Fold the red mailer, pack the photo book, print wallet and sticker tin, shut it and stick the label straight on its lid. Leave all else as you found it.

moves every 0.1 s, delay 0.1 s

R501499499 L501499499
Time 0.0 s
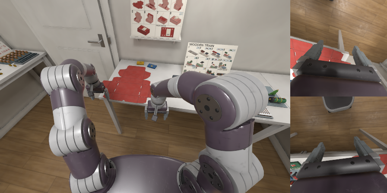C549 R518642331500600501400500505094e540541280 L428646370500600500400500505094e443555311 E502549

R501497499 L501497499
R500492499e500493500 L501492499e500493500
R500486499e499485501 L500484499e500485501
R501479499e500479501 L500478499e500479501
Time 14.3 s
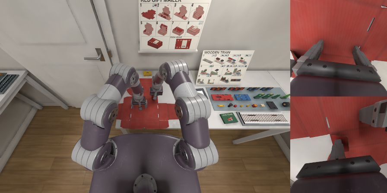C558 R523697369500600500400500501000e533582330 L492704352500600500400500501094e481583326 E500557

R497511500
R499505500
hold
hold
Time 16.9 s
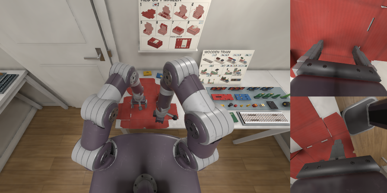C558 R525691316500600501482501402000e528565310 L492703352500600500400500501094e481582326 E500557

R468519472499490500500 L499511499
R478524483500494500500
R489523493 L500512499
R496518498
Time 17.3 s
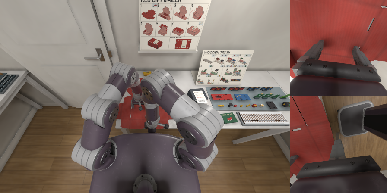C558 R512700303501600501499501400000e511573304 L492704352500600500400500501094e481583327 E500557

R500511501
R501504501499500501500
hold
L499513499
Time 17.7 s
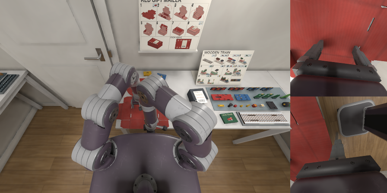C558 R511705303500600500499500400000e509578305 L492704352500600500400500501094e481583327 E500557

hold
R499500502 L499512499
R499500504
R500500505
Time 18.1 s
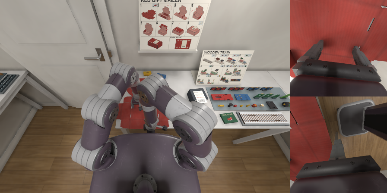C558 R511705303500600500499500400000e509578305 L492704352500600500400500501094e481583327 E500557

R500500506
R500500507
R500500507
R500500507
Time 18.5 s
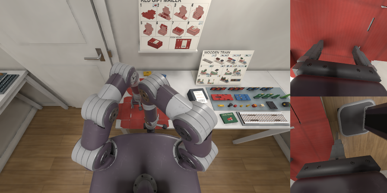C558 R511705305500600500499500400000e510578306 L492704352500600500400500501094e481583327 E500557

R500500507
R499500501
hold
hold
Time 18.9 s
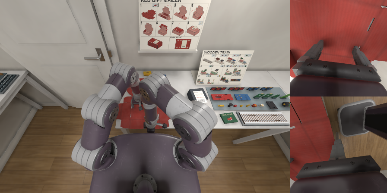C558 R511704306500600500500500400000e510578307 L492704353500600500400500500094e481583327 E500557

hold
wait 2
R500501503
R500500505
R500494506
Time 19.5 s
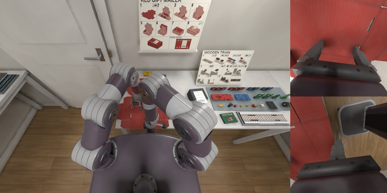C558 R511705306500600500499500400000e510578307 L492704353500600500400500500094e481583327 E500557

R500487506
R499482507
R499480509
R499478514
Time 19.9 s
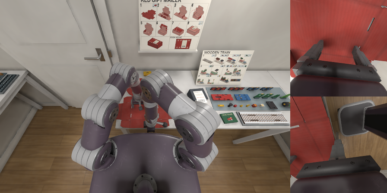C558 R511700307500600499500499400000e512573306 L492704353500600500400500500093e481583327 E500557

R498478518
R498480523
R498483528e516487498 Le501509504
R498488532
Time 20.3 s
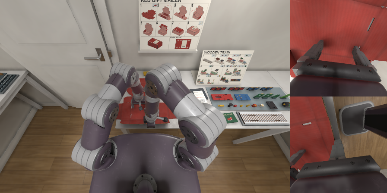C558 R511691312501600499500499400000e517565305 L492704353500600501400500500093e481583327 E500557

R499494534
R507503533
R515511530
R519516526
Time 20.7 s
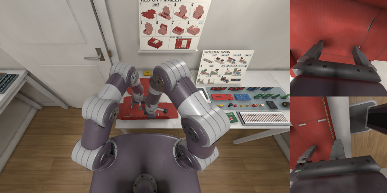C558 R512687325500600499500499400000e523564308 L492703353500600501400500500093e481582327 E500557

R518517522
R512512514
hold
hold
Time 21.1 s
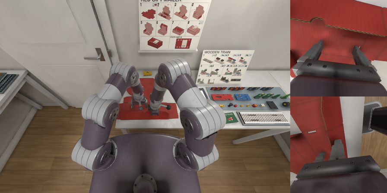C558 R519693333500600499500499400000e527569315 L492703352500600500400500500093e481582327 E500557

R501500501
hold
R502500500
R505496492
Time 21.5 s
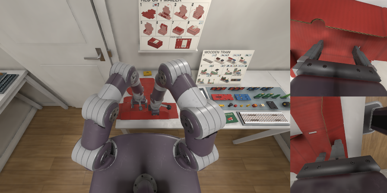C558 R519693333500600500499500400000e527569315 L492703353500600500400500500093e481582327 E500557

R510492481500500500510
R517489469500499500507
R523488460500499500511
R527494455
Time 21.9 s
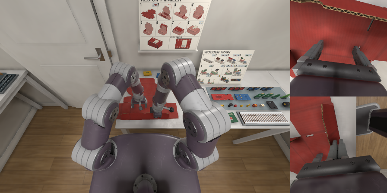C558 R523690325500600500500500400004e529565311 L492703353500600500400500500093e481582327 E500557

R529503456499500500520
R533511462
R535516472499500499515
R534518484
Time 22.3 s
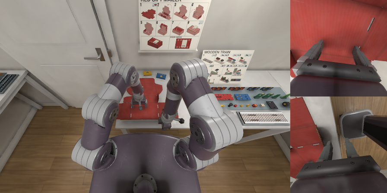C558 R536691307499600500501500400041e536564308 L492703353500600500400500500093e481582327 E500557

R529516494500500499510
R516506505e519506502 Le501509504
R504496512500500499510
R499491517
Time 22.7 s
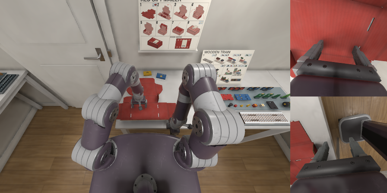C558 R547697303499600500501500400066e547570311 L492703352500600500400500500093e480582327 E500557

R498490519500500500510
R496491522
R492493524499500500506e493493504
R486495526e487495511 Le502509503
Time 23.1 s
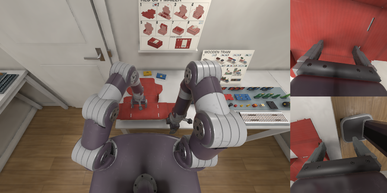C558 R547692311499600500500500400086e547566310 L492703353500600500400500500093e481582327 E500557

R481496525
R476498521 L499513498
R471499518501500500500
R469500512 L499512498
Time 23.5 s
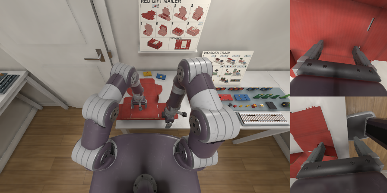C558 R539692321500600500500500400092e540566314 L492705353500600500400500500093e481584327 E500557

R470501507500500500492
R472501504
R475500503500499500463e483501494
R479500504e487502493
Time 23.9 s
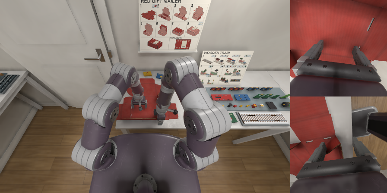C558 R527692324500600500500500400084e530566313 L492705353500600500400500500093e481583327 E500557

R484500504500500501472e490502496
R489500504e494501499
R495500504500500500500e497501500
R498500503e499501499
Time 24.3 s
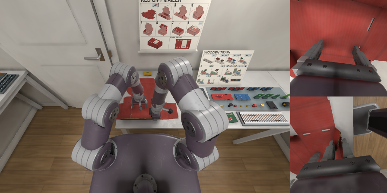C558 R520691325500600500500500400027e526566312 L492704353500600500400500500093e481583327 E500557

R499500502500500500497e500500500
R499500501500500500496e500501500
R500500501500500500490e500500500
Re500500500
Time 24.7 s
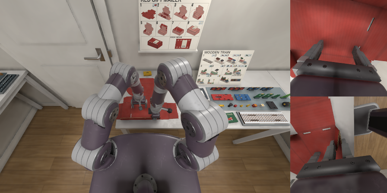C558 R519691326500600500501500400023e525566312 L492704353500600500400500500093e481582327 E500557

R500501500500500500497
hold
hold
R500498500499500500514
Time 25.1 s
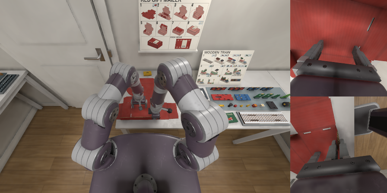C558 R519691326500600501500501400012e525566312 L492704353500600500400500500093e481583327 E500557

R501496500499500500540 L499510498
R501492500499500500540 L499503498
R501488501500500500525 L498493498500501500489
R502478502 L490479500500500500500
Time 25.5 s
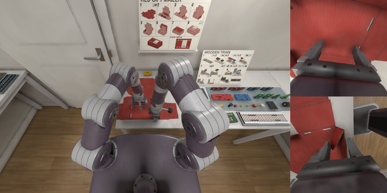C558 R519689325500600500500500400054e526564310 L492703352500600500400500500094e481582326 E500557

R501470504500500501506 L479468505501499500470
R489474513500500504500 L462476512
R474484523500500508507 L448489519500500501469
R463495530499500510500 L440496525
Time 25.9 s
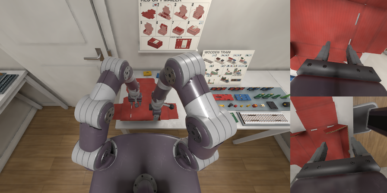C558 R518679328497600500500500400076e529557305 L483694355500600501400500499052e473574325 E500557

R460505531500500511505 L439499525499500500477
R465520525500500510500 L445507522
R473533518500500508500 L454516517
R486542510501500505500 L473520509
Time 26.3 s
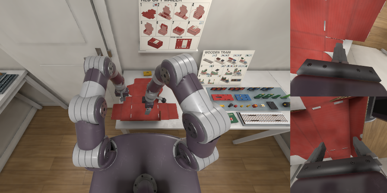C558 R503681340483599499500500400088e527563310 L459694364501600499400501499000e457577328 E500557

R496545503 L491519503
R501535499501500501500 L500512500
R502522498 L501504499501500501500
R501511499
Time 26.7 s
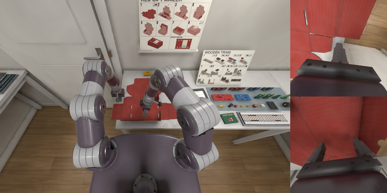C558 R500698342479598499501499400088e524578316 L452702367501600499400501499000e453584331 E500557

hold
hold
hold
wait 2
R501499498 L501499499
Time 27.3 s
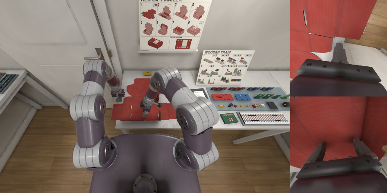C558 R500701343479598500500500400088e524581317 L452702367500600500400500499000e453584332 E500557

hold
R501499498
L501499499
hold
R501500499
R501501499
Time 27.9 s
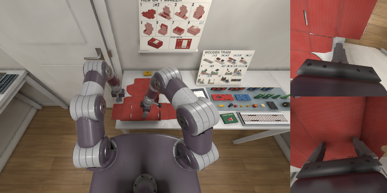C558 R500701342479598500500500400088e524581317 L452702367500600500400500499000e453584332 E500557

R501503500
R501506500
R501507500
R501507499
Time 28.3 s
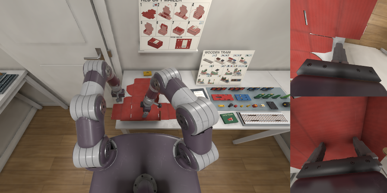C558 R500702343479598500500500400088e524582317 L452702367500600500400500499000e453584332 E500557

R500509499
R500510499
hold
hold
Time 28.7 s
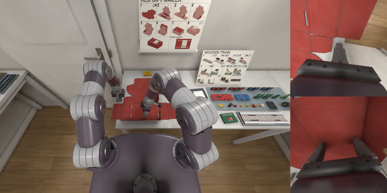C558 R500702344479598501500501400088e523583318 L452702368500600500400500499000e453584333 E500557

hold
R501511499 L501504503
L502508505
L501508504
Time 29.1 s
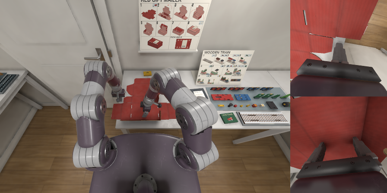C558 R500702344479598501500501400088e524583318 L452703369500600500400500499000e453585333 E500557

L501506502
hold
hold
L500501501
L500499501
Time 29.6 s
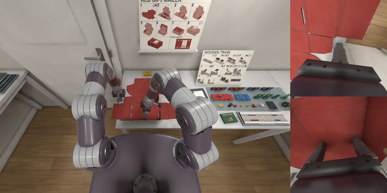C558 R500702344479598501500501400088e524583319 L453704370500600500400500499000e453587334 E500557

hold
L501499500
R500510499
hold
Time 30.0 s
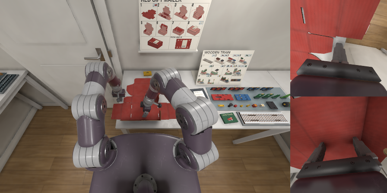C558 R500702344479598501500501400088e524583318 L453704369500600500400500499000e453587334 E500557

hold
hold
hold
L500500501
hold
L500500501
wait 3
L501500500
L502500501
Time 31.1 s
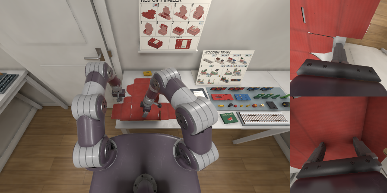C558 R500702344480598501500501400088e523583318 L452704369500600500400500499000e453587334 E500557

L504500501
L506500500
L506500500
L506500500
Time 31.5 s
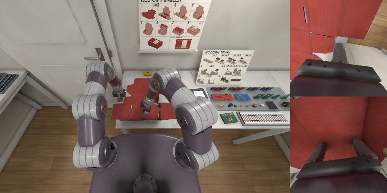C558 R500702344480598501500501400088e523582318 L454704369500600500400500499000e454587334 E500557

L506500501
L500500500
hold
hold
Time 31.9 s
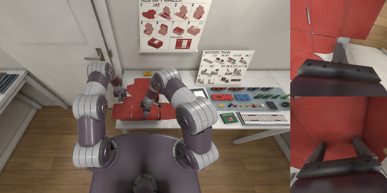C558 R500702344480598501500501400088e524582318 L455704369500600500400500499000e455587334 E500557

hold
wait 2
L502500501
L503499501
L503494501
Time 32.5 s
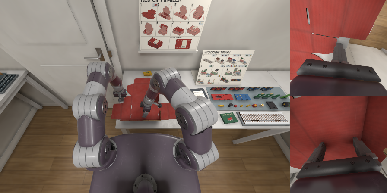C558 R500702344480598501500501400088e524583318 L455704369500600500400500499000e455587334 E500557

L504487501
L508480501
L513475501
R500510499 L519474501
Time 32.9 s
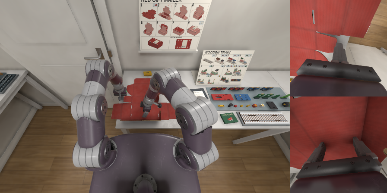C558 R500702344480598501500501400088e524582318 L457698369499600500400499499000e456583333 E500557

L526476501
L533482501
R500511499 L537490501
L537504501
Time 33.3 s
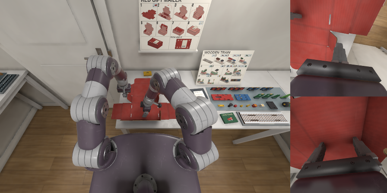C558 R500702344480598501500501400088e524583319 L467688370499600500400499499000e462575329 E500557

L534519501
L530528502
L525528502
L516525501
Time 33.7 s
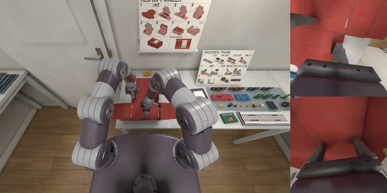C558 R500702344479598501500501400088e523582318 L480695370499600500400499499000e470580330 E500557

L508520500
L503512500
hold
hold
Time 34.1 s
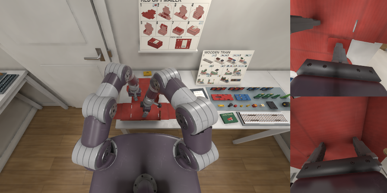C558 R500702344479598501500501400088e523583318 L484702369500600500400500499000e473587332 E500557

L496489501
L489478501500503500500
L473470498500513500500
L459470494500523500510
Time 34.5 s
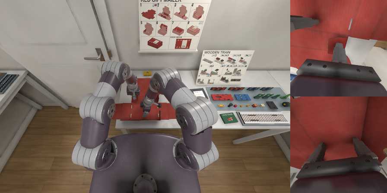C558 R500702344479598501500501400088e523583318 L480696369500600500400500503000e472583331 E500557

L454476486500530500508
L455486476499534501509
L459495465499535501500
L463502456499535501525
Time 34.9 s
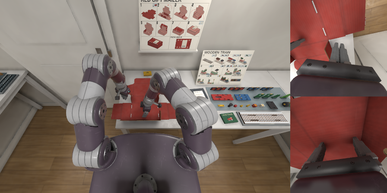C558 R500702344480598501500501400088e524583318 L462687362500600501411500546018e460572326 E500557

L468506449499535501500
L475508446499534501509
L485509443499532501500
L494510441499529500508
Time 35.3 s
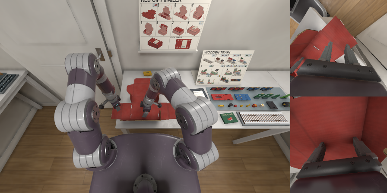C558 R500702344480598501500501400088e524583319 L449690340500600501445500583040e451566320 E500557

L500511440499527500500e494502495
L502512440500526500507e495507498
L506512443500525500500e498513500
L511511448499522501500e505517503
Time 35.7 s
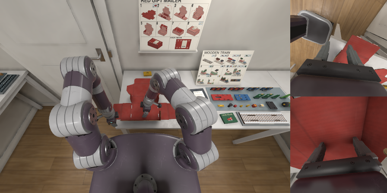C558 R500703344480598501500501400088e523583319 L448695315500600501482499598055e448568318 E500557

L521509466499514501500
L528506487499506500511
L521499504
L509493513500500500510
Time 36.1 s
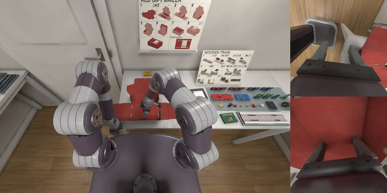C558 R500703344480598501500501400088e523583319 L457698303499600500500500600066e456573319 E500557

L502490517
L501491519500500499510
L503492522
L507493525500500500506
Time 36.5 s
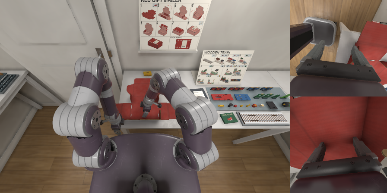C558 R500703344480598501500501400088e524583319 L458694310500600501500499600086e459568318 E500557

L513494526
L519495526
L524497522
L528498519
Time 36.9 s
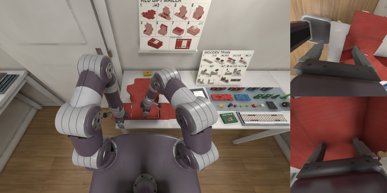C558 R500703344480598501500501400088e523583319 L465692320500600500500500600092e463565317 E500557

L530500513
L531500509500500500492
L529500506
L526499505500500500470
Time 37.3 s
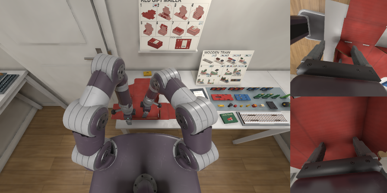C558 R500703344479598501500501400088e523583319 L477692324500600500499500600084e473565317 E500557

L521499505
L516499505500500500472
L511499505
L506499505500500500486
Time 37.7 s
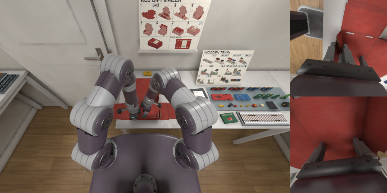C558 R500703344479598501500501400088e523583319 L485692325500600500499500600026e480566316 E500557

hold
hold
hold
hold
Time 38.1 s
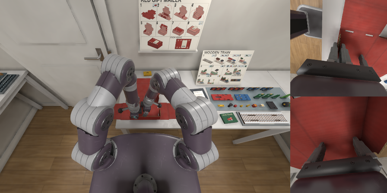C558 R500703344479598501500501400088e523583319 L486692326500600500499500600012e481566316 E500557

hold
L500500502
hold
L501500502
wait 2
